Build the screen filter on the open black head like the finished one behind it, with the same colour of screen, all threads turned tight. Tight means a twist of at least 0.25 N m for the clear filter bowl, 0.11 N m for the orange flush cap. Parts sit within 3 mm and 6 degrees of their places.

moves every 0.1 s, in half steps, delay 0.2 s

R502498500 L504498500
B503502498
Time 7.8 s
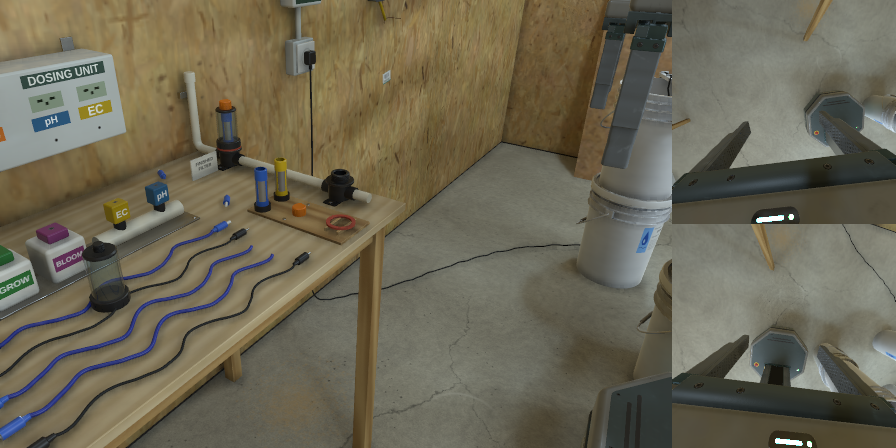C528 R625566497500600500548500588128e657510575 L580551394500600500548500587128e624493322

B510506492
R502500502 B519513484
B529519475
R496502502 B538524468
B546528462
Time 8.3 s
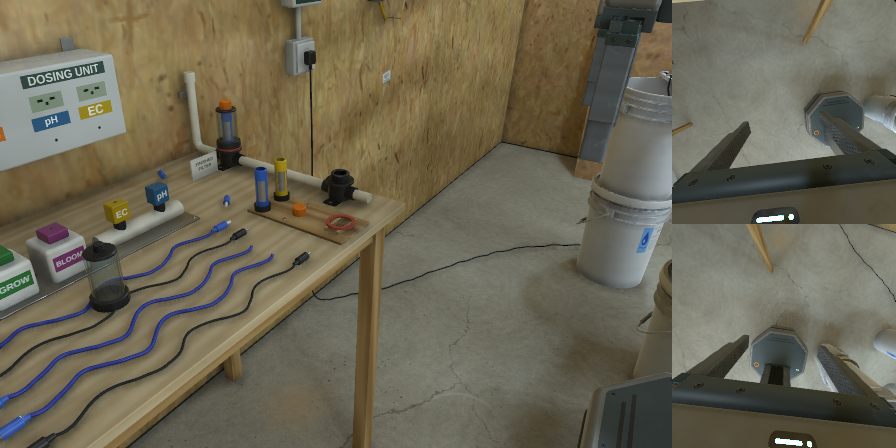C528 R621565500500600500551500586128e656510575 L573551398500600500551500586128e616493324

B552532458
L504496502 B556534454
B557535453
B557535452
B556534453
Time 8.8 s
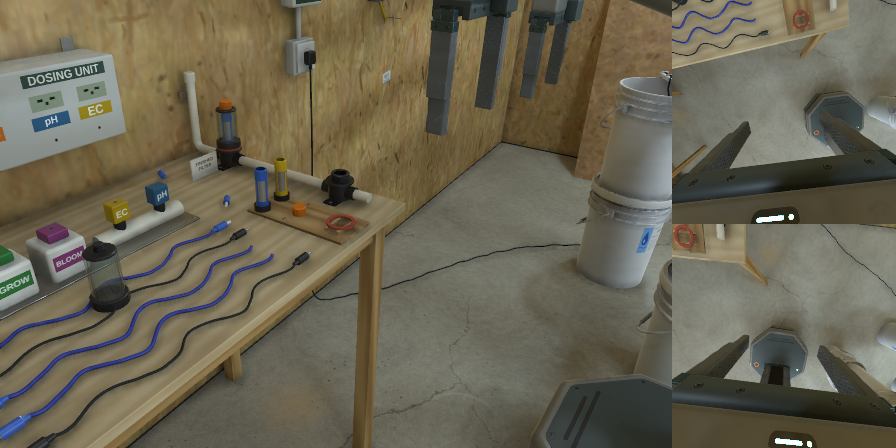C528 R599566514500600500563500577128e646510583 L536551421500600500563500577128e571493340

B553532456
B548529461
B541525466
B533521472
B523515480
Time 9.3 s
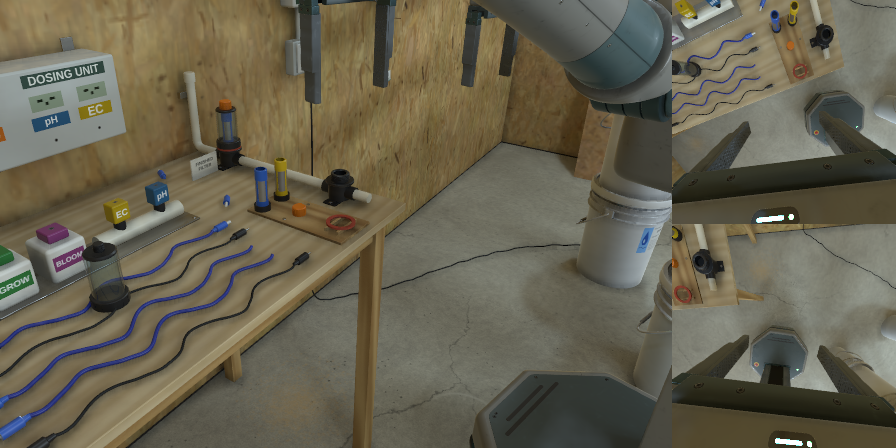C528 R578566533500600500575500566128e636510594 L502552451501600500575500566128e523493366

B513509488
hold
hold
hold
hold
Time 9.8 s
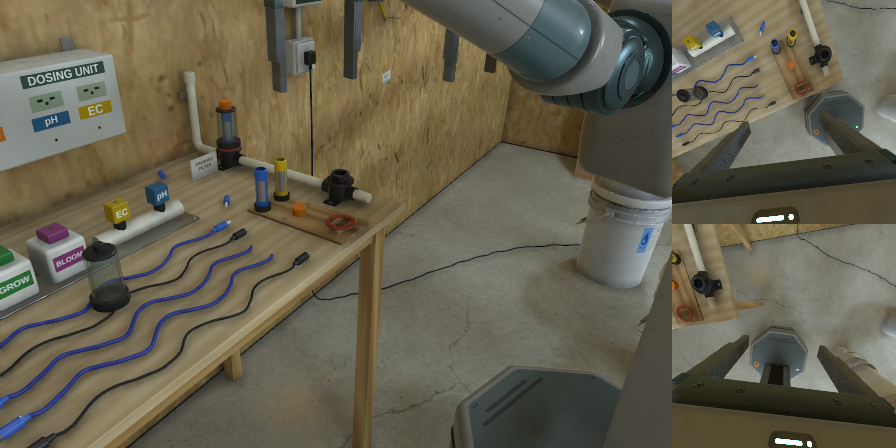C528 R573566540500600500578500562128e633510599 L492551462500600500578500562128e505493378

hold
hold
hold
hold
hold
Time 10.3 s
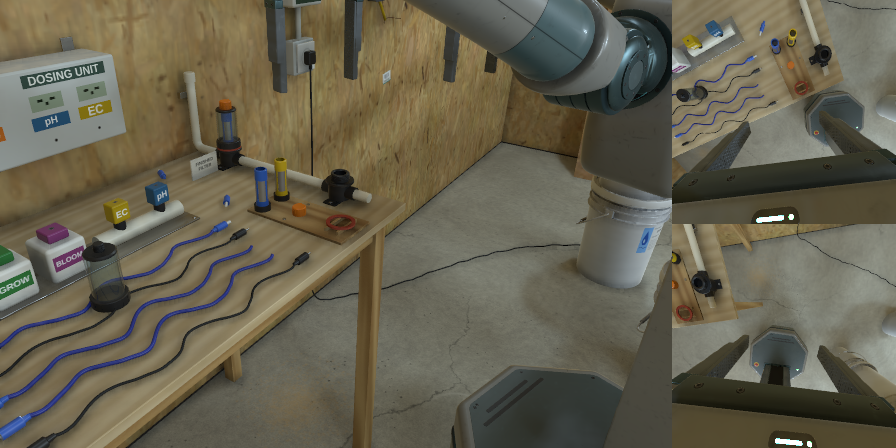C528 R573566540500600500578500562128e633510599 L492552462501600500578500562128e505493378

hold
hold
hold
L503498497500498500500
L502500495500496500500
L501502491500492500500
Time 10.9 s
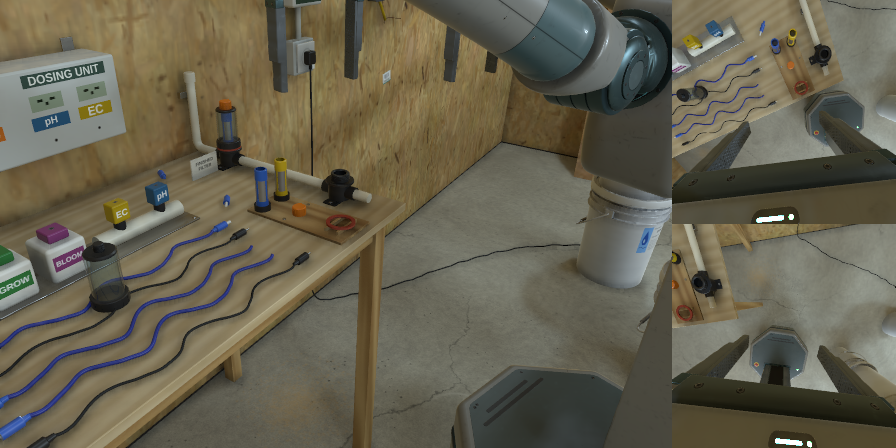C528 R573566540500600500578500562128e633510599 L492551462500600500578500562128e505493378

L499504487502486499500
L500506483502482499500
L498508479502478499500e503518481
L499512477501474497500e504520479
L499514475503470497500e504526477
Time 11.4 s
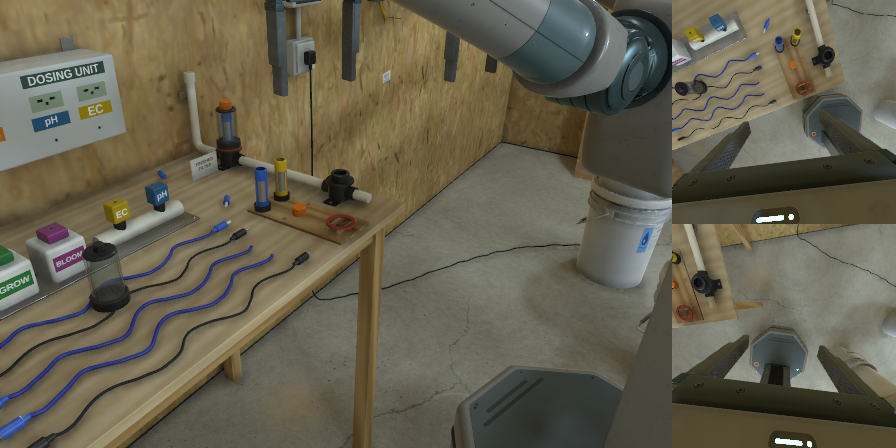C528 R573566540500600500578500562128e633510599 L492552460501600501574499568128e505496376

L500518474503466497500e501536476
L500522474502462495500e500542474
L500528474502460495500e499546477
L504530477501458493500
L504532479501456493500
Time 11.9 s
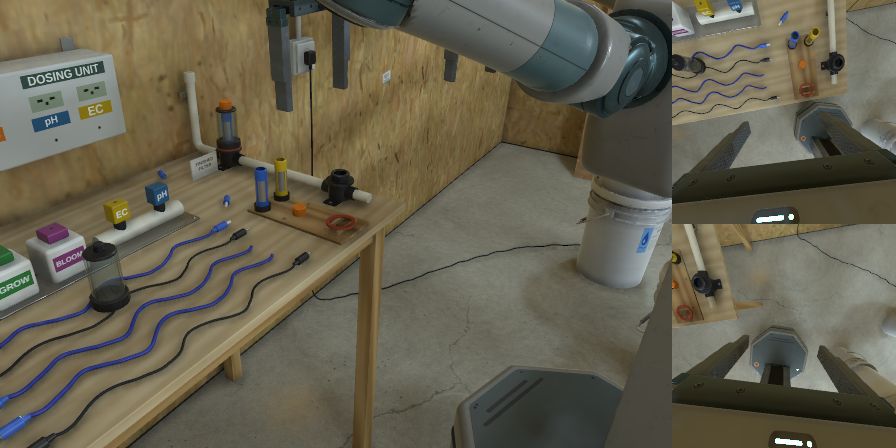C528 R573566540500600500578500562128e633510599 L491556455503600503557496582128e506502371

L507536484501456491500
L508538488501454491500e490564487
L510540494501454491500e487568494
L513540501499454492500e483570500
L514540507498456490500e480570508
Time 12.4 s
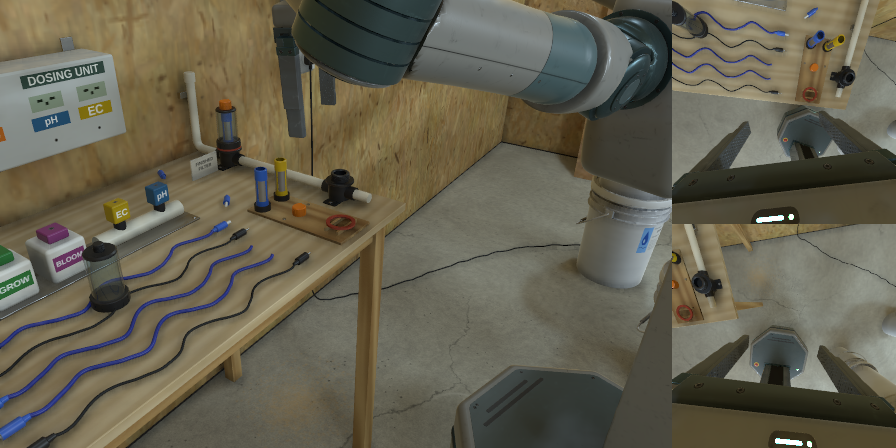C528 R573566540500600500578500562128e633510599 L492563451507600506529492595128e505514366

L516538513498456490500e477570513
L518538519496458491500e474570521
L519536527497460493500e471568529
L522532532495462493500e471568535
L521528537495462493500e468562543
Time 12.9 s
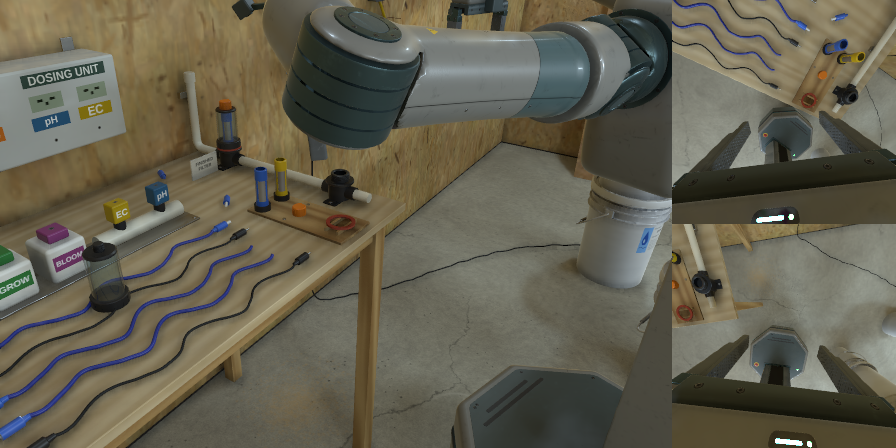C528 R573566540500600500578500562128e633510599 L494572453512599508496492600128e502527367

Re500498500 L520524539494464496500e467552548
L521522541492466497500e464544551
L520516544493466499500e467538556
L521510548492466501500e464530562
L520508546493470503500e468522565
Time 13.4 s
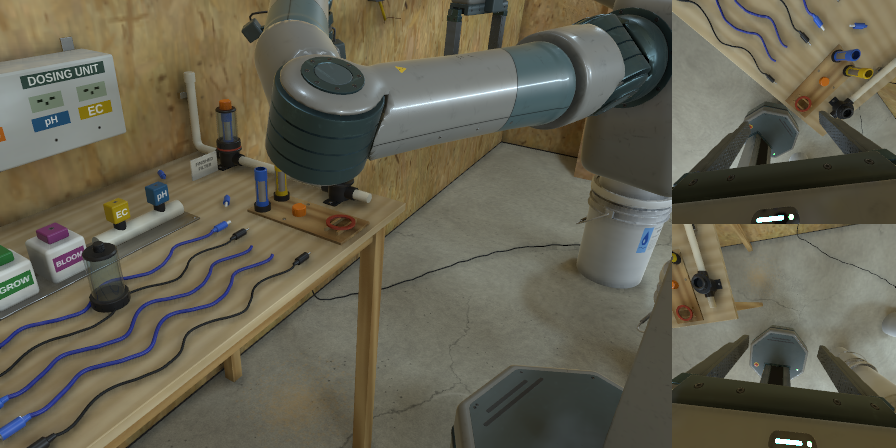C528 R573566540500600500578500562128e633510599 L497578460514599508471496596128e496538374

L520504544491472506500e469514558
L516500541493474505500e473510556
L516498539494476507500e475504555
L512496536494478507500e477498556
L513494532495480509500e480494553
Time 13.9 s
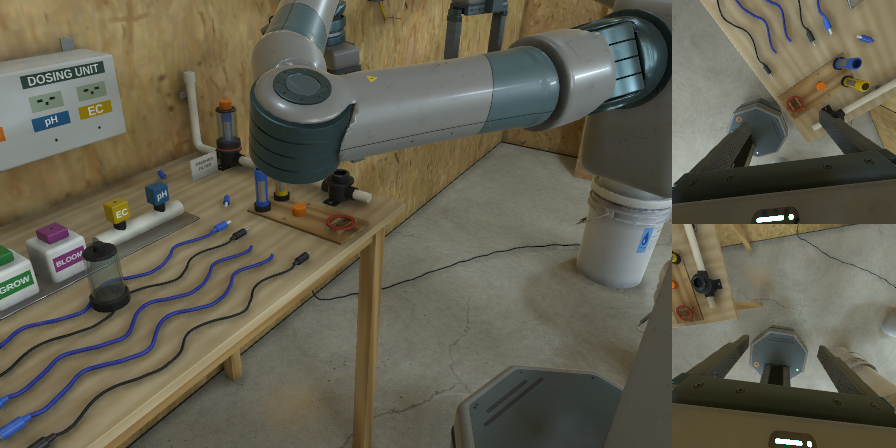C528 R573566540500600500578500562128e633510598 L501580469511599505450501587128e489543387

L512492530495482509500e482490546
L510492526495482509500e484490545
L509492522497484508500e487492538
L507492519497486508500e488490530
L506492515499490507500
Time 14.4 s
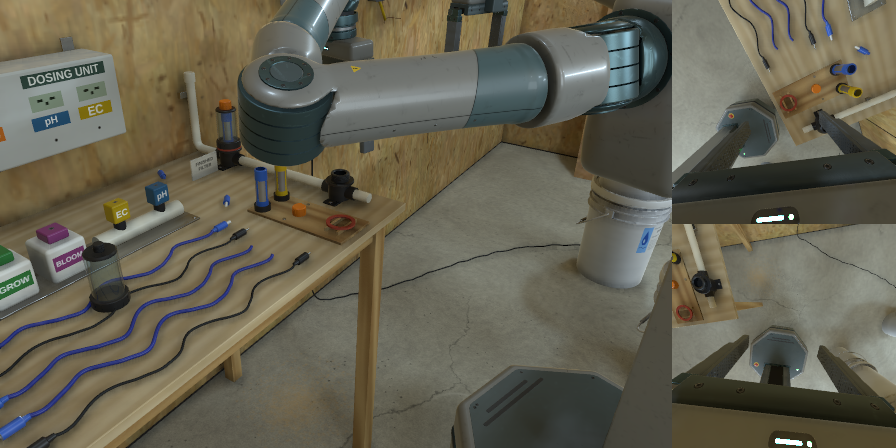C528 R573566540500600500578500562128e633510598 L503579476505600502438502579128e485541397

L504492511498492505500
L506494509
hold
L503496501501498502500
hold
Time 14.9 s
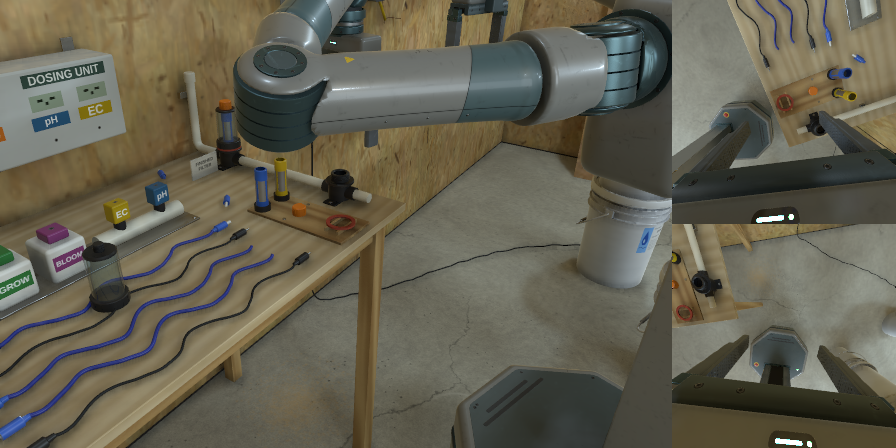C528 R573566540500600500578500562128e633510598 L503578479501600500432500573128e484540402

hold
L503498501500500500500
L503498501
hold
L504508499
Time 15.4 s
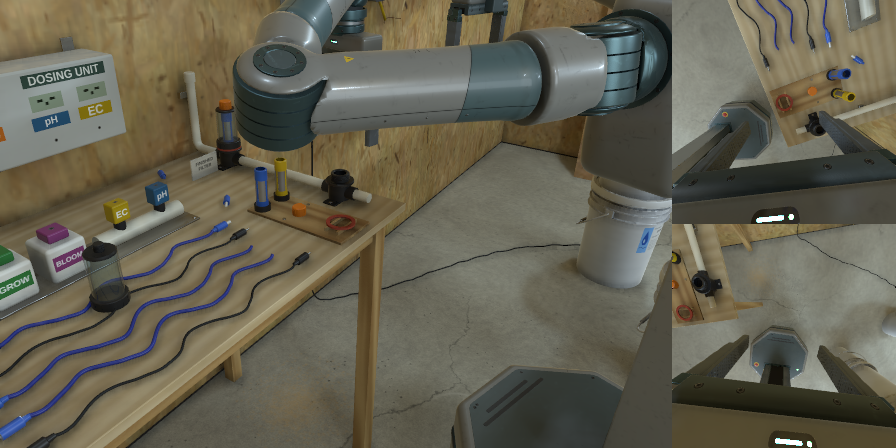C528 R573566540500600500578500562128e633510598 L503578479500600500431500573128e483540402

L504526499
L504558499
L504592499498500501460
L504620499498500501460e508532477
L506636498500500500460
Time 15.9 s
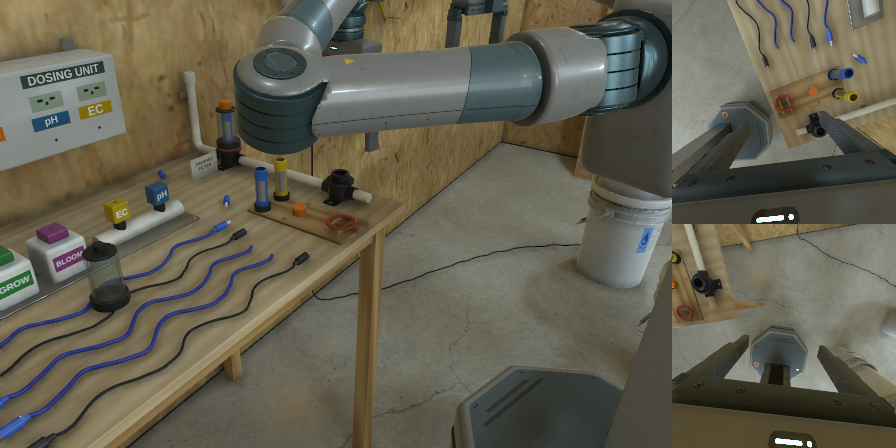C528 R573566540500600500578500562128e633510598 L503582479500600500431500573128e484541401

L504630500500500500480
L506618498
L504592499
L504564499
L502536499
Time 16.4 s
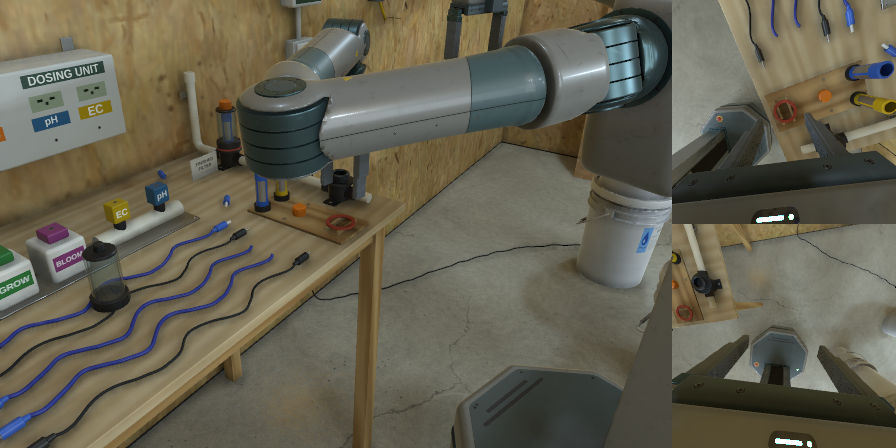C528 R573566540500600500578500562128e633510599 L504608479501600499431501573076e486548398

L502516499
hold
hold
hold
hold
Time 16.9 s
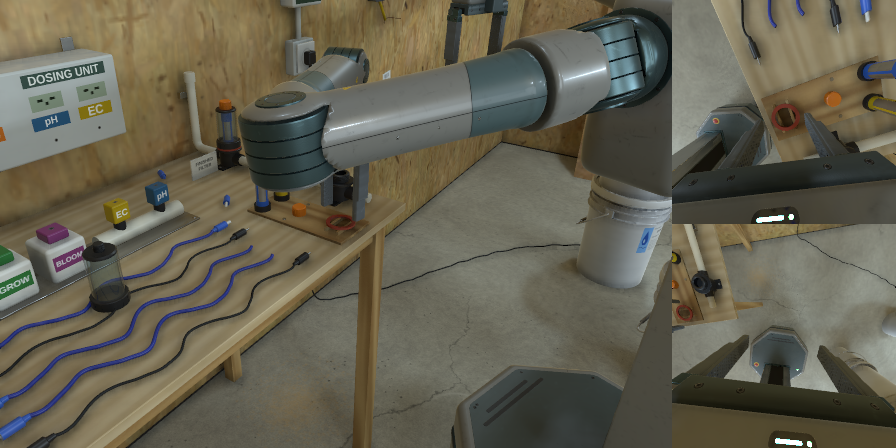C528 R573566540500600500578500562128e633510599 L504617479500600499432501573076e486551397

hold
hold
hold
L504496500
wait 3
L503504501503500501500
L501514502
L499526503
L499532503
L501530502
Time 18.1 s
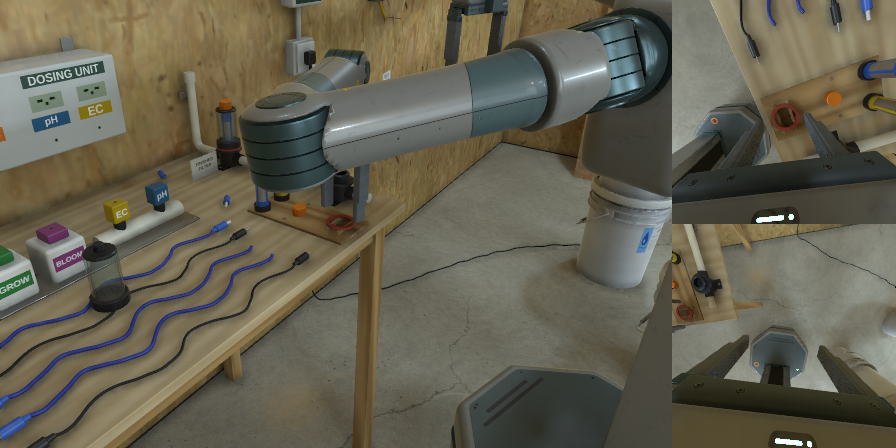C528 R573566540500600500578500562128e633510599 L504618479500600500431500573076e486551396

L503522501
L502512499
hold
hold
L502498499501500502476
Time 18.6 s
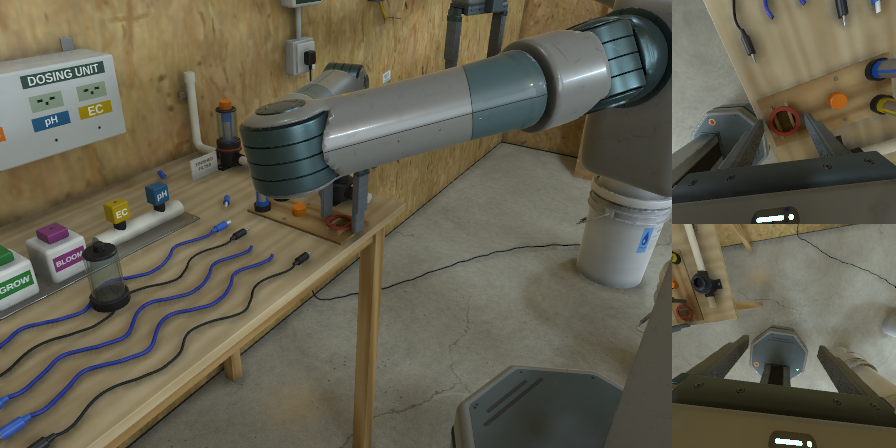C528 R573566540500600500578500562128e633510599 L504623480500600500432500573076e487553396

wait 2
L502498499500500500500
hold
L503496501500500500493
L503496501500500500504
hold
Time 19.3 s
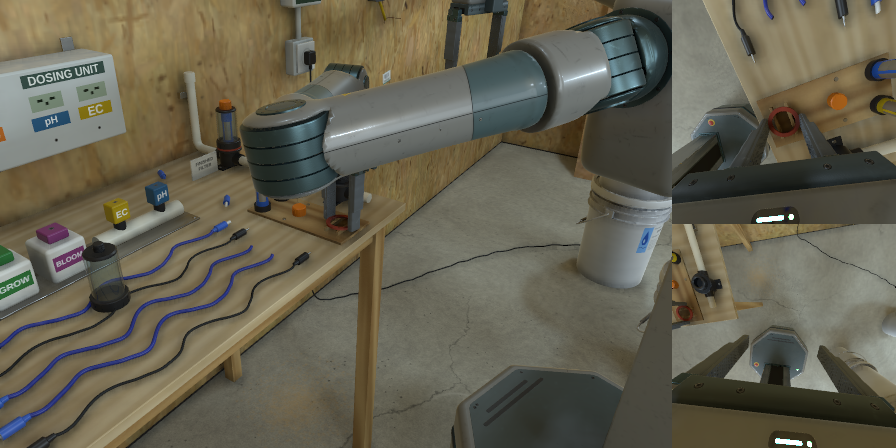C528 R573566540500600500578500562128e633510599 L504624480500600500431499573056e487553396

L502498499
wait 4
L503484501
L503468507
L503446533
L503432561
L502428592e472502608
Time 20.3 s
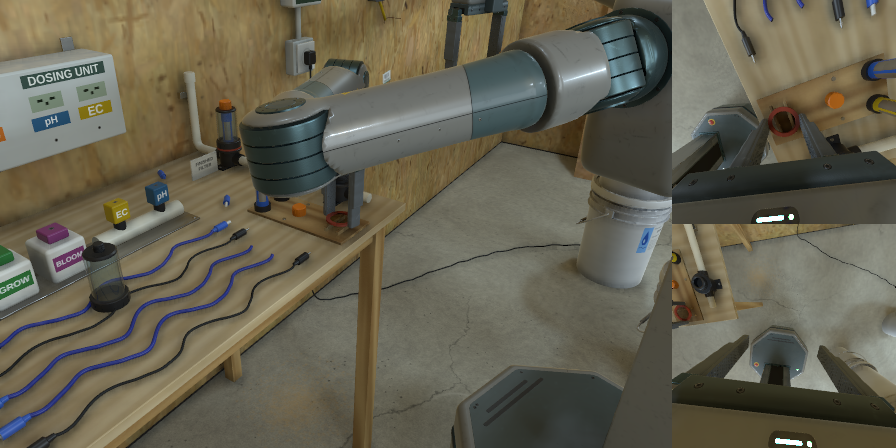C528 R573566540500600500578500562128e633510599 L503621480500600501431499573056e486553396

L501430610
L502440618
L502448618500500500500
L501466605
L501484588
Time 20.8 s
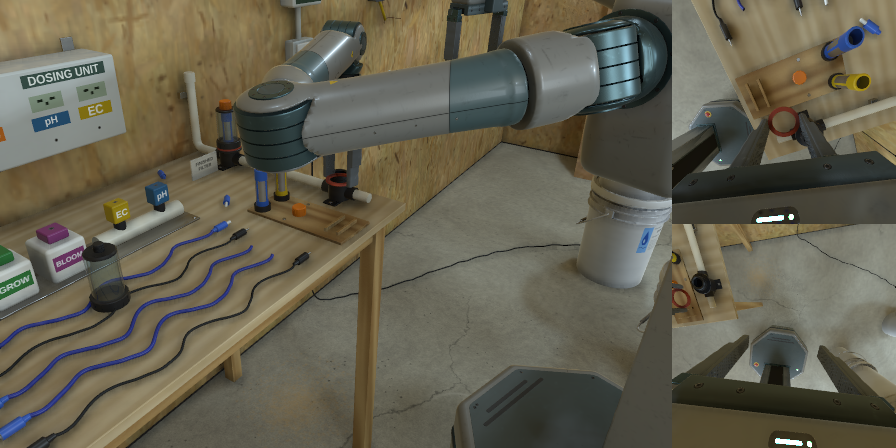C528 R573566540500600500578500562128e633510598 L503608500500600500432500573056e482553416

L501504558
L503516529
L502514510
hold
hold
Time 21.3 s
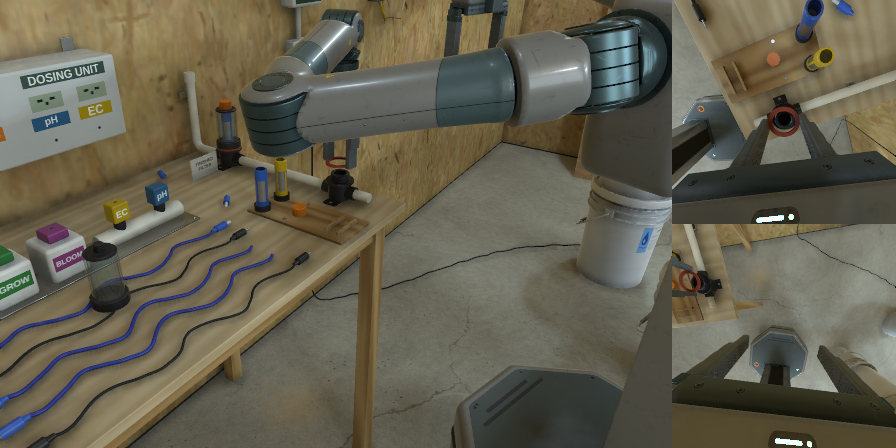C528 R573566540500600500578500562128e633510598 L503607514500600500431500573056e481555434

hold
hold
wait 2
L505508502
L508518503498500501500
L508532503
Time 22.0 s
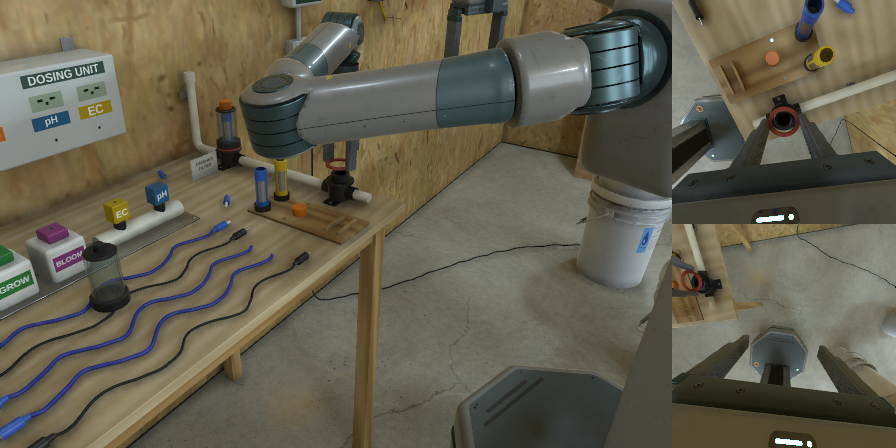C528 R573566540500600500578500562128e633510598 L503607514500600500431500573056e481555434

L505536502
L503536501
L503528501
hold
L504506500
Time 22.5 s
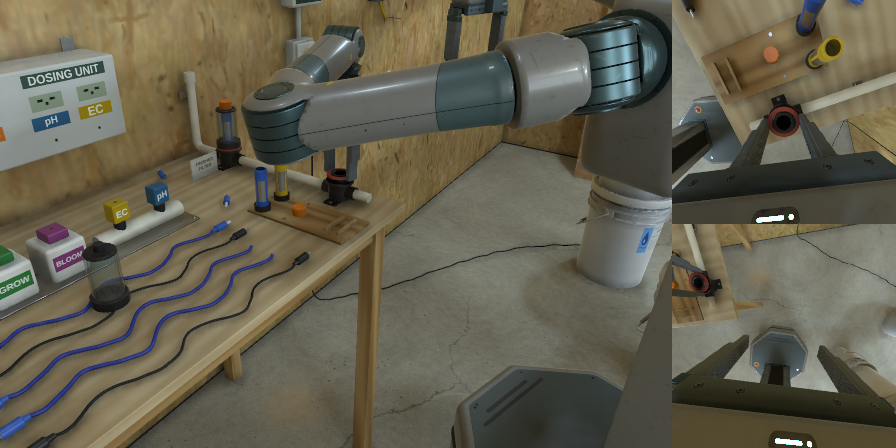C528 R573566540500600500578500562128e633510598 L503614515500600499431501573056e481558434

hold
hold
L502500499500500500517
L502498499
hold
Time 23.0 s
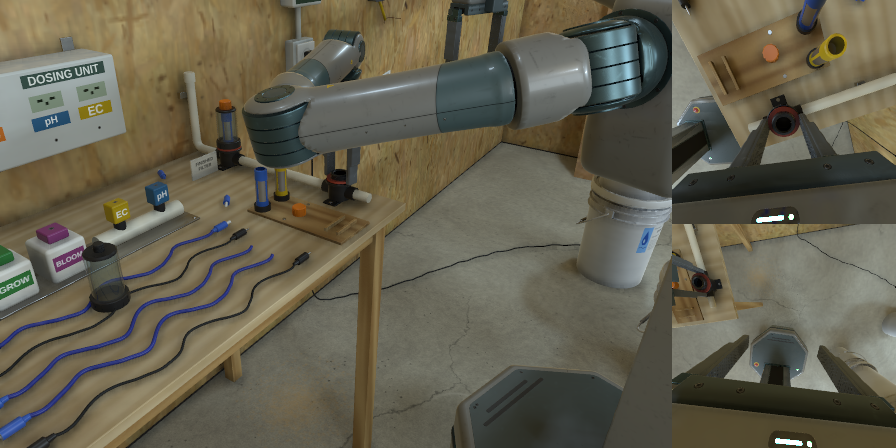C528 R573566540500600500578500562128e633510598 L504615515500600500431500573058e482559434

hold
L502486499
L502472499
L484448491502500499500
L452426478
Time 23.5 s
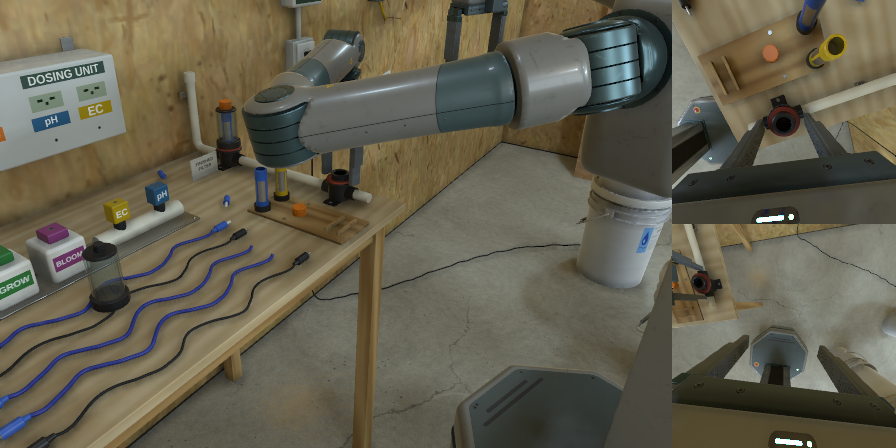C528 R573566540500600500578500562128e633510598 L503615515500600500431500573073e482559434

L413414461500500500473
L382414448
L367428441
L359444438
L369466442e502472450
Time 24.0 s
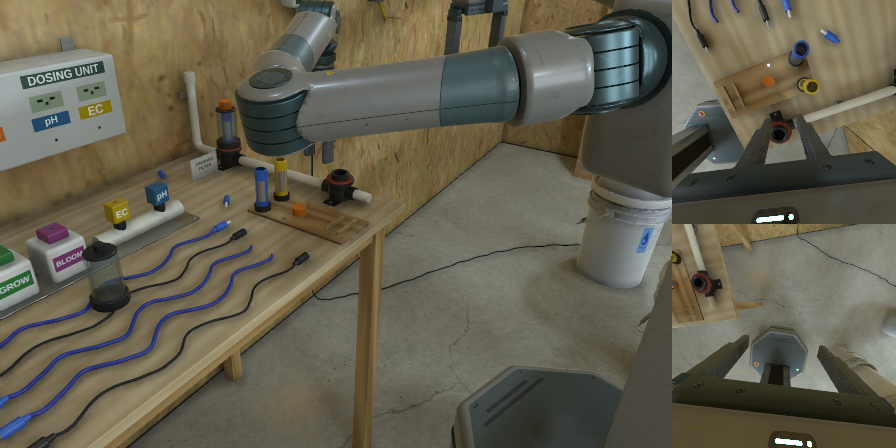C528 R573566540500600500578500562128e633510598 L489600509500600500431500573046e480552428

L389488449
L421508463
L455520479
L481520490
L495514498
